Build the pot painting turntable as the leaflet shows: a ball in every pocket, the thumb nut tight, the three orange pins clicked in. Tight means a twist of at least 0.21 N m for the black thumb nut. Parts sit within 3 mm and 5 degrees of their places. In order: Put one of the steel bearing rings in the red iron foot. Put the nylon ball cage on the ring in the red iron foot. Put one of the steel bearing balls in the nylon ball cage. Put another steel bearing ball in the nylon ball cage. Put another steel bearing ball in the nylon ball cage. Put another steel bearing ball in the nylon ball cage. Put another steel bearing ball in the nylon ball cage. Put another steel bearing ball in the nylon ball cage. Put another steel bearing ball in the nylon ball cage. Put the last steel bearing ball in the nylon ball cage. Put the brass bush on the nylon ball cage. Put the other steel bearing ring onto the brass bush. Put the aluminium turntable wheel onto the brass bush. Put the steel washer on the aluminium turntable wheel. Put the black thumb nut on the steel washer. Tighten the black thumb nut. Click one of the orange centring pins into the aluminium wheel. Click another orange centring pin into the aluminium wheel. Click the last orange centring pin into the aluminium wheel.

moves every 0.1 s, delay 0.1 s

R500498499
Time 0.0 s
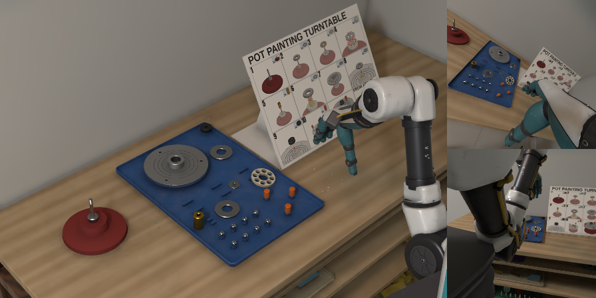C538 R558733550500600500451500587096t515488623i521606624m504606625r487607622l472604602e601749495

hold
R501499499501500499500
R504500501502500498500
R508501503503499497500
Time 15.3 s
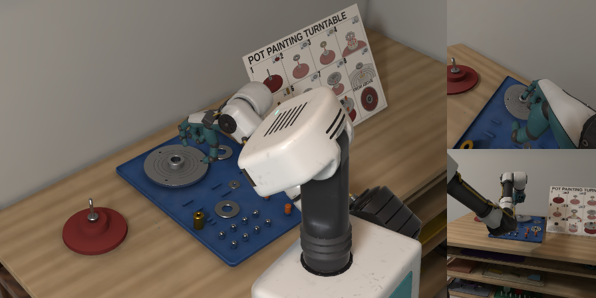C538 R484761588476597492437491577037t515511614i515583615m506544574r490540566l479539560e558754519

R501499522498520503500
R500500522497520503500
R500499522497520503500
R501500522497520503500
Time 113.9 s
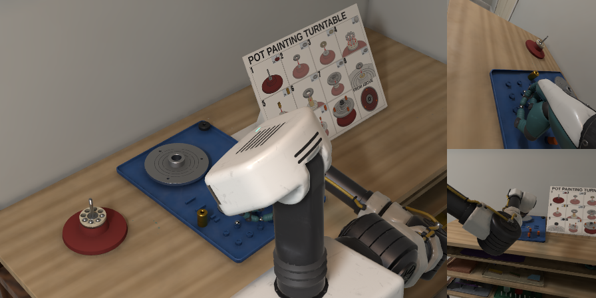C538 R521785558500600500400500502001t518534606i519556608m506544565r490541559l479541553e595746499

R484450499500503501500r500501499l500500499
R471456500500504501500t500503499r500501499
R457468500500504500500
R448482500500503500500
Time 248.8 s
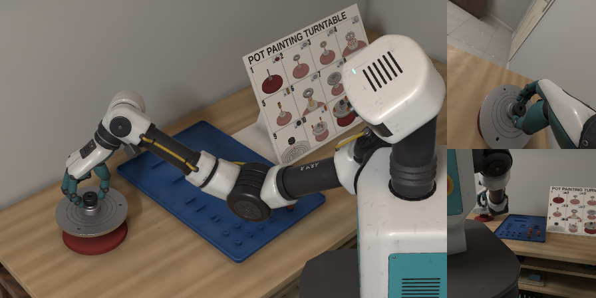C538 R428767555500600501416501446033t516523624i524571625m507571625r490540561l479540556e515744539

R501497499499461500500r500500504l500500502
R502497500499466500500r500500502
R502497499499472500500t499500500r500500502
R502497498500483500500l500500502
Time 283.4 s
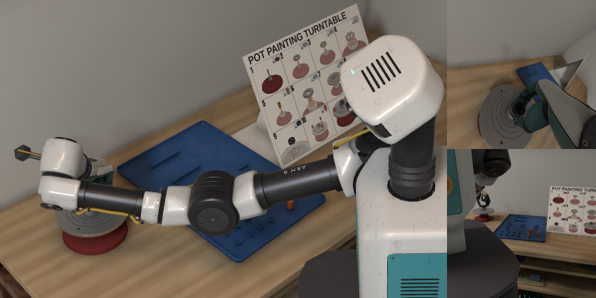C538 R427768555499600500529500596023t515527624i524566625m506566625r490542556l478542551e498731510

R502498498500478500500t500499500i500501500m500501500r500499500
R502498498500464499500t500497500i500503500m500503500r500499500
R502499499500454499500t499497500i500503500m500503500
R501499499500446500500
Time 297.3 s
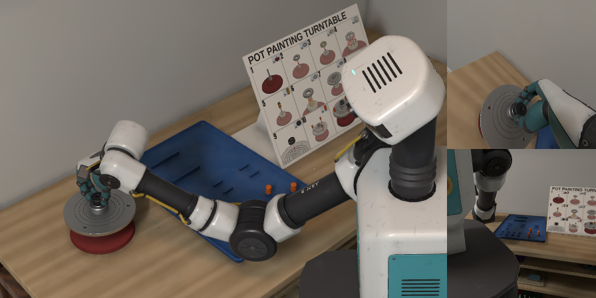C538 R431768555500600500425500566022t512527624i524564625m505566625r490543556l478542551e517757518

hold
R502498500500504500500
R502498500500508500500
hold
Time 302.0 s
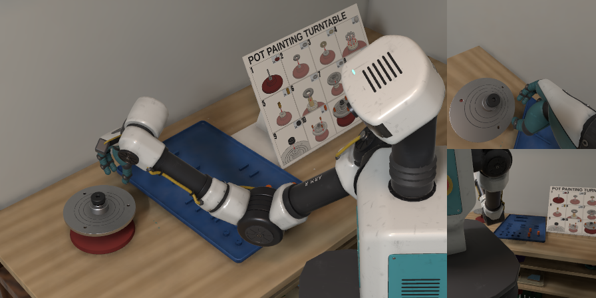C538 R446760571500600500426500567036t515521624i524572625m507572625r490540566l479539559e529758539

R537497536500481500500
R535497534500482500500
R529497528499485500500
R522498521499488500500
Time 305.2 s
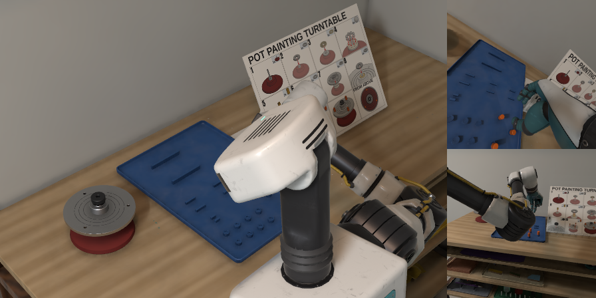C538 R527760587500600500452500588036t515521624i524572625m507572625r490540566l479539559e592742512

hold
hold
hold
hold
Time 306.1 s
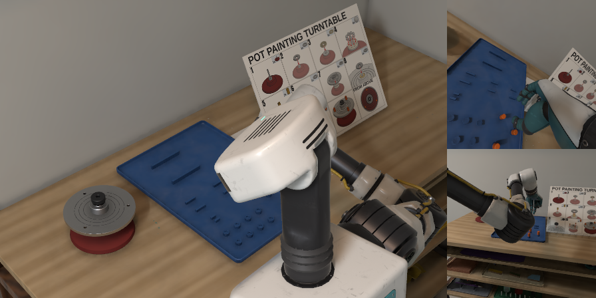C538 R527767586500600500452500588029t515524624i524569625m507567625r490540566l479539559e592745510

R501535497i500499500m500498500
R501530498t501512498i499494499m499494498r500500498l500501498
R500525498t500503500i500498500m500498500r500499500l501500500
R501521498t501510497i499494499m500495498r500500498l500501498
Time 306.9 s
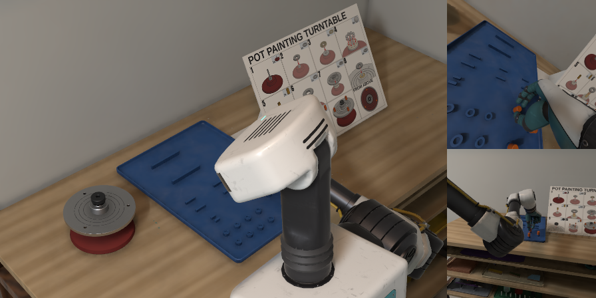C538 R527786586500600500452500588021t515529624i524565625m506566625r490540565l479539559e590754503

R500498499
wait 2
Rt500506500i500494500m500495500
hold
Rt500506500i500494500m500495500
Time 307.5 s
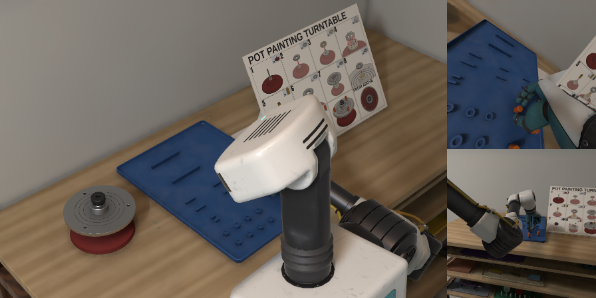C538 R527786586500600500452500588016t515531625i524562626m506563625r490540566l479539560e590754503

Rt500505500i500494500m500495500
Rt500504500i500494500m500495500
Rt500505500i500493500m500495500
Rt500500499i499498500m500495500
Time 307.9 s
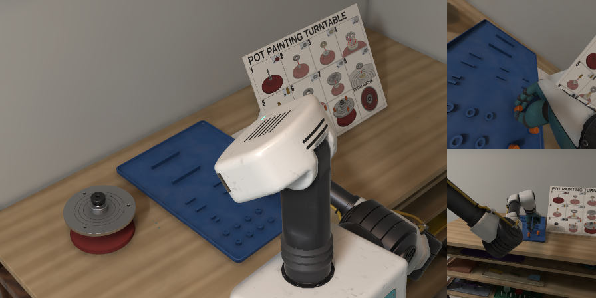C538 R527786586500600500452500588008t515535625i525556626m506558626r490540566l479539560e590754503

Rt501507498i499496499m500498499r500500499
Rt502513495i498494497m500496497r500500497l500500498
Rt502519493i498492496m500495496l501500497
Rt502517494m500493496r500500497
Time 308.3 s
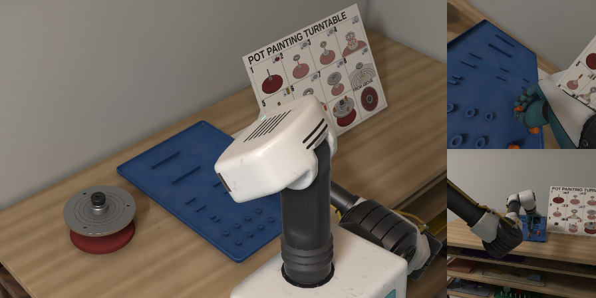C538 R527786586500600500452500588005t515536624i524555626m506558625r490540564l479539558e590754503

Ri498492497r500500497l501501497
Ri498491497m499492497r500500497
Rr500500497l500500498
Rr500500497l500500498
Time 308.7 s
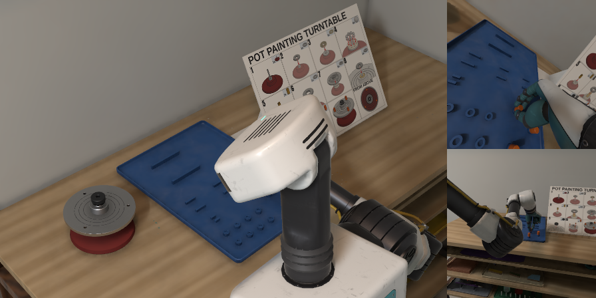C538 R527786586500600500452500588004t515537624i524555626m506558625r490540561l479540555e590754503

R500496499
R500486499r500501497l500501498
R500473499
R498458498500499500500
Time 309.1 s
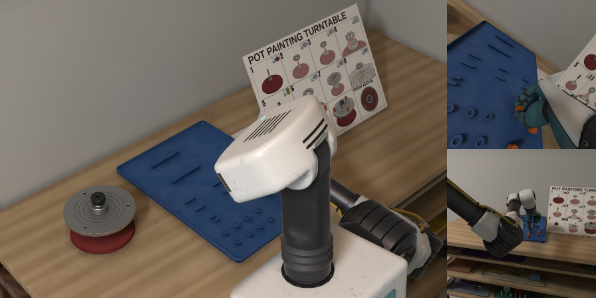C538 R527782586500600500452500588004t515537624i524555626m506558625r490541557l479540553e591752504

R495449497500498500500t501515495r499501499l500501499
R484446496500497500500
R471452494500497500500
R456466492500497500500r500502499l500501499
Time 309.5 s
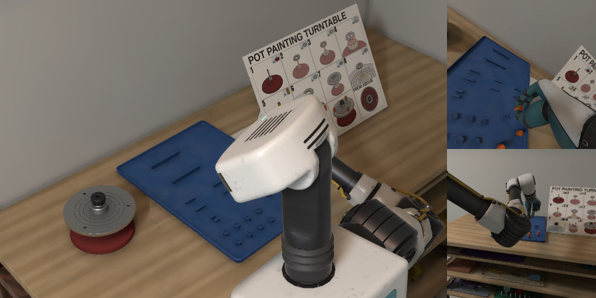C538 R520761584499600500449499586004t514537624i524555626m506558625r490542557l478541552e586748511

R446481490500497499500
R441491489500497499500
R440495488500497499500
R440497488500497500500
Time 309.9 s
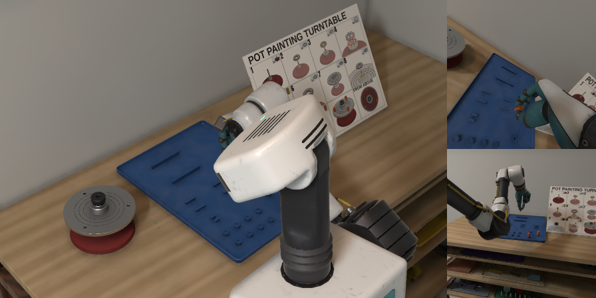C538 R500758581500600500446500584004t514537624i524554626m506558625r490543556l478542551e552756509

R440498489500497500500
R440499489500497500500
R441499489501497500500
R441499489501497500500
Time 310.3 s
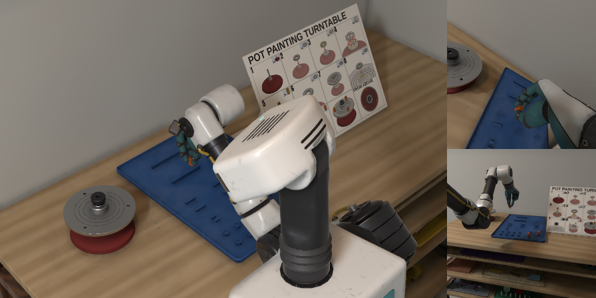C538 R477758577500600500442500582004t514537624i524554626m506558625r490543556l478542551e527754503

R440498488501497500500
R440498488500497500500
R441498489
R441498489501498500500
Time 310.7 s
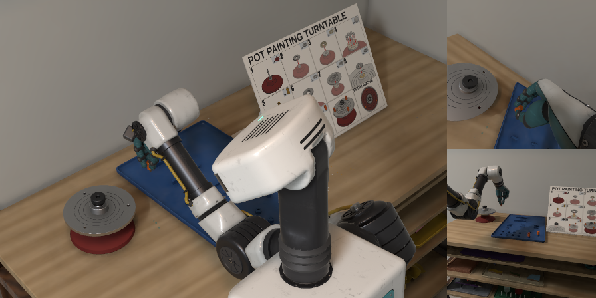C538 R453759573501600499439501579004t514537624i524554626m506558625r490543556l478542551e509746497

R440498489501497500500
R442498489501497501500
R445498489500497501500
R456498491
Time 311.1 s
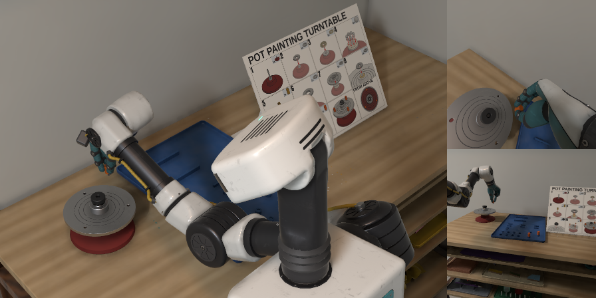C538 R428758569501600499436501577004t514537624i524554626m506558625r490543556l478542551e497733494

R468498494501499501500
R483499497
R494499498m500491496
hold
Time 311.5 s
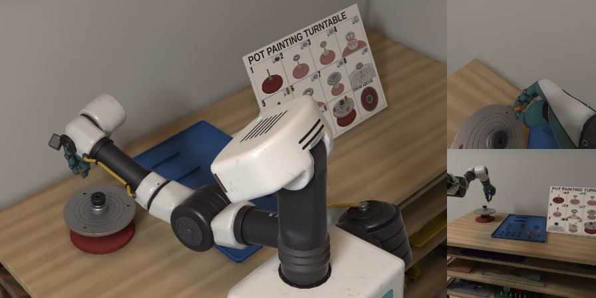C538 R422759568500600500435500576004t514537624i524554626m506558625r490543556l478542551e493725494

hold
hold
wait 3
Rt503514496
hold
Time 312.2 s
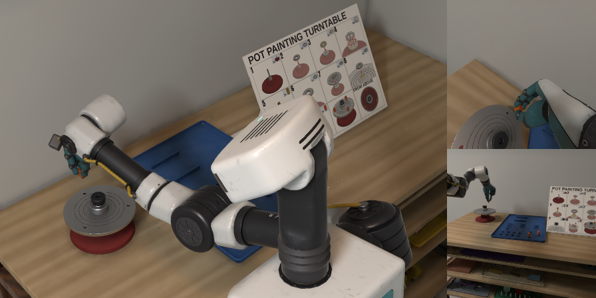C538 R422759568500600500435500576004t514537624i524554626m506558625r490543556l478542551e493726494

hold
R500507498
R500517497
R500522497
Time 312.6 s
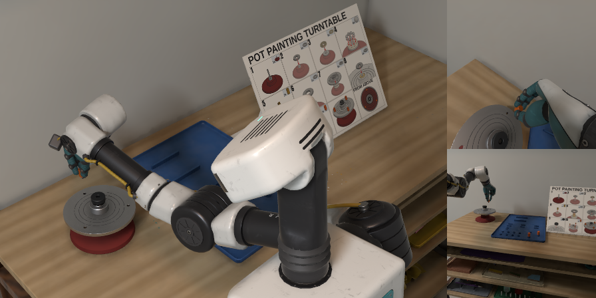C538 R422762568500600500435500576004t515537624i524554626m506557625r490543556l478542551e493727494

R500519498
R500510498
hold
R500498498t501515495m500492496
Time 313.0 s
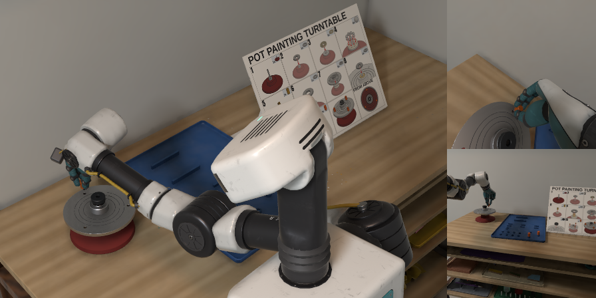C538 R422767568500600500435500576004t515537624i524554626m506557625r490543556l478542551e494728493

hold
hold
hold
hold
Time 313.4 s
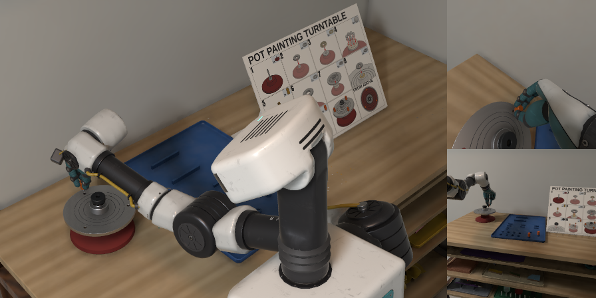C538 R421767568500600500435500576004t515537624i524554626m506558625r490543556l478542551e494728493

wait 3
R501501499
R501504499
R501505498
R501504498
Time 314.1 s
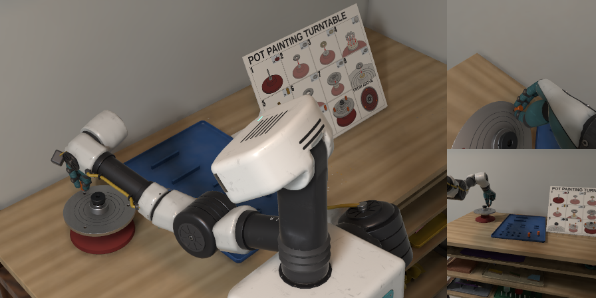C538 R422769568500600500435500576004t515537624i524554626m506558625r490543556l478542551e494729493

R500503498
R500503498
R501503498
R501504498
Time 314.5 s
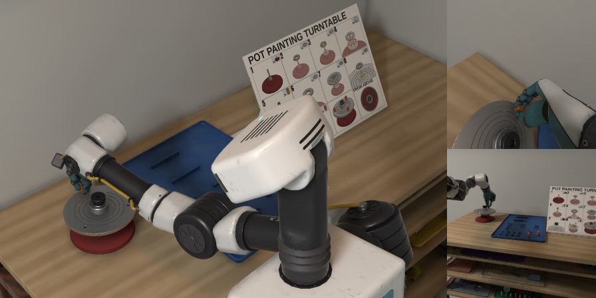C538 R422770568500600500435500576004t514537624i524554626m506558625r490543556l478542551e494729493

R501504499
R501505499
hold
hold
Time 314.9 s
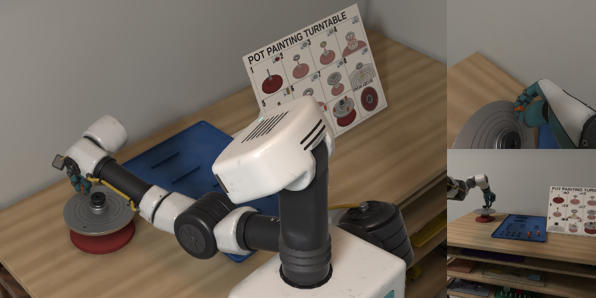C538 R421771568499600501435499576004t514537624i524554625m506557625r490543556l478542551e494729493

R501504498
hold
hold
R501506498
R501509498
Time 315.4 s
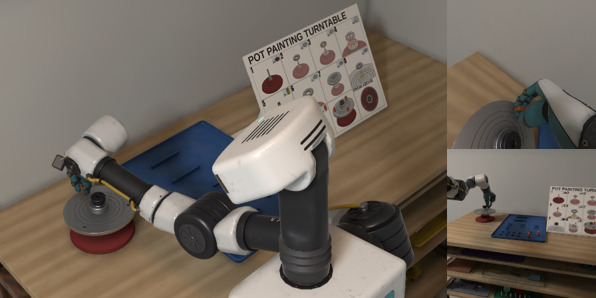C538 R421771568499600501435499576004t514537624i524554625m506557625r490543556l478542551e494729493

R501510498499500499500
R501511498
hold
Rt503515495i498494498
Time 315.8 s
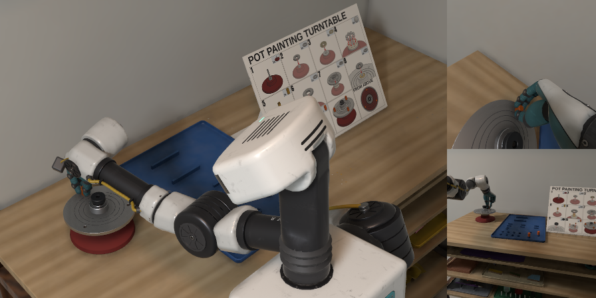C538 R421772568500600500435499576004t514536624i524553625m506557624r490543556l478542551e494728494

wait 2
R501503498t501508498i499497499m500496499
R501499498t499500500i501500500m500499500
R501498498t500498500i500502500m500502500
R501497498t500496500i500504500m500504500
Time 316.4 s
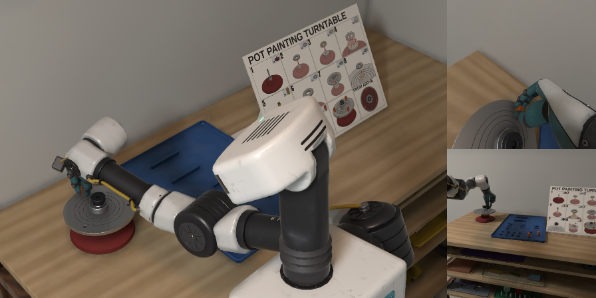C538 R421772568500600500435500576007t514534625i524554626m506558625r490543556l478542551e494728494

R501495497t500491500i499512500m500511500r500499502l500499501
R501491498t501491499i500515499m500512500r500497503l501498505
R503482498t501495500i500509500m500505501r500499505l500499503
R507474499500499500500i500503500r500499503l501498505
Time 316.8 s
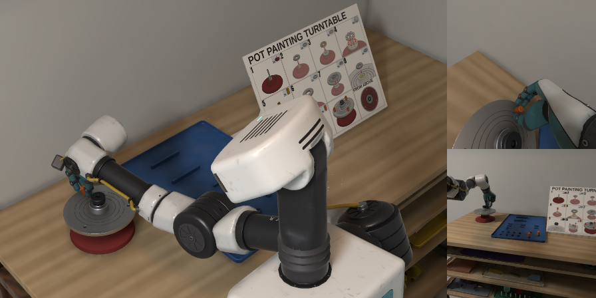C538 R422771568500600500435500576026t515527624i524566625m506569625r490541558l478541554e494729493

R520471500500494500500t500501500r500501505l500500503
R534474500500488500500m500499500r500499505
R548483501500483500500r500499505l500500502
R555492501500481500500
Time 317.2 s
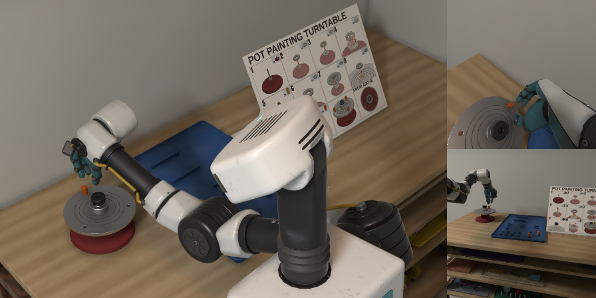C538 R433760568500600500426500567025t515527624i524567625m506567626r490540565l478540557e500737495

R560498502500480499500
R560499501500480499500l501500501
R561498502499480500500
R560498502499480500500
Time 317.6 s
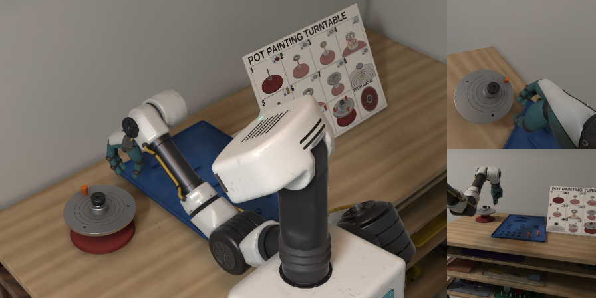C538 R453760569500600501412500548025t515527624i524567625m506567626r490540566l479540559e517749501

R560498502499479500500l500499501
R561498502499479499500
R560498502499480500500
R561498502499480500500
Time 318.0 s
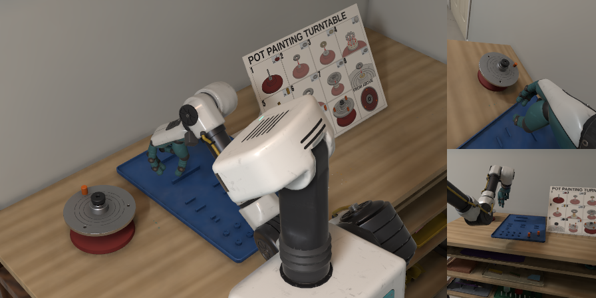C538 R476760570500600501403500523025t515527624i524567625m506567626r490540566l479539560e540752511

R561499501499480500500
R561498502499480500500
R561498502499480500500
R561497502499480500500
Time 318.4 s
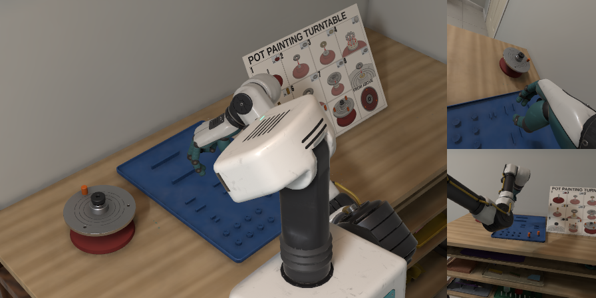C538 R500760571500600500400500496025t515527624i524567625m506567626r490540566l478539560e567746518

R561498502499480500500
R560498502500481500500
R559498502500481500500
R555497502499482500500
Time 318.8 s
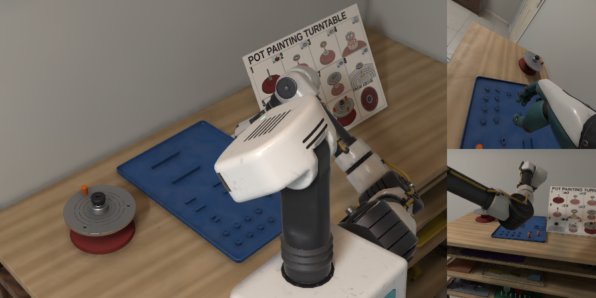C538 R523760572501600501405501470025t515527624i524567625m506567626r490540566l478539560e589734519

R545497502499485500500
R533498501499489500500
R518498499500494500500
hold
